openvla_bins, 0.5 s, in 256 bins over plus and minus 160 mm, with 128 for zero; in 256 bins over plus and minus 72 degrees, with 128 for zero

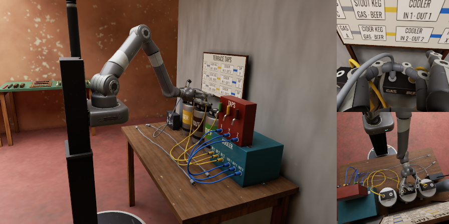R 244 -111 1708, 87 9 48, 44 28 -85, 0, tips 0 -11 158, 30 95 177, 0 6 160, -30 98 174. Base. Camera 696, 2 -96 -28

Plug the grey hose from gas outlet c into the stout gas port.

127 144 132 128 128 128 0 128 128 128 128 128 128 128 128 128 128 128 128 128 128 128
